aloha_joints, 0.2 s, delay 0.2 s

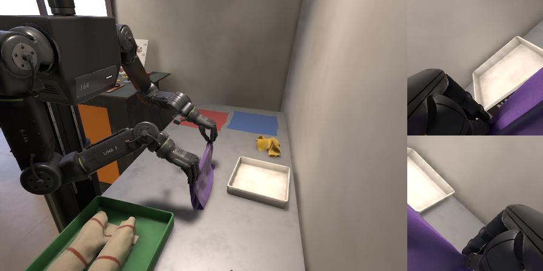R joints -2 7 -32 118 -24 -67 34, 462 -65 925, 28 -1 -96, 96 0 28, 0, tips 12 36 104, 18 43 106, 2 39 106, -11 38 102, -23 39 91. L joints -1 34 -29 123 -7 -63 46, 462 178 924, 27 0 -96, -96 -1 -27, 0, tips 12 -33 105, 19 -41 105, 4 -39 105, -10 -38 102, -24 -40 92. Torso joints 831. Base. Camera 627 -608 1383, -21 85 -48, 97 26 3
[-0.015, 0.588, -0.504, 2.154, -0.118, -1.106, 0.808, 0.00, 0.012, -0.033, 0.105, 0.019, -0.041, 0.105, 0.004, -0.039, 0.105, -0.010, -0.038, 0.102, -0.024, -0.040, 0.092, -0.032, 0.119, -0.552, 2.053, -0.418, -1.178, 0.593, 0.00, 0.012, 0.036, 0.104, 0.018, 0.043, 0.106, 0.002, 0.039, 0.106, -0.011, 0.038, 0.102, -0.023, 0.039, 0.091, 0.831, 0.000, 0.000, 0.000]

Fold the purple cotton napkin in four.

[-0.176, 0.595, -0.508, 2.156, -0.258, -0.998, 0.886, 0.01, 0.016, -0.057, 0.093, 0.016, -0.027, 0.099, 0.004, -0.032, 0.102, -0.010, -0.038, 0.102, -0.023, -0.041, 0.092, -0.121, 0.225, -0.649, 2.050, -0.510, -1.109, 0.774, 0.00, 0.015, 0.057, 0.093, 0.016, 0.027, 0.099, 0.004, 0.032, 0.102, -0.011, 0.038, 0.102, -0.023, 0.039, 0.091, 0.830, 0.000, 0.000, 0.000]
